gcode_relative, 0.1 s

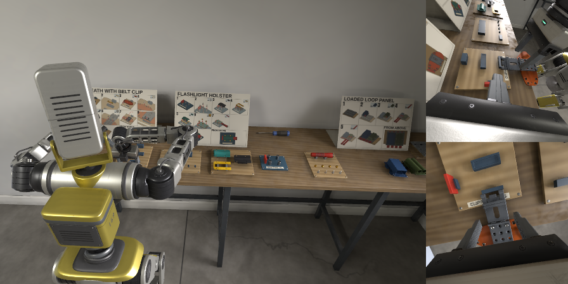R 372 6 49, 22 1 -98, 1 -100 -1, 70. L 471 117 87, -15 -81 -56, -98 18 0, 0. Base. Camera -571 -392 916, 80 0 -60, 3 -100 4

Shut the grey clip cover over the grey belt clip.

T1 G91 G1 X-5.7 Y0.2 Z0.4 A0.0 B0.9 C0.0 S70.4
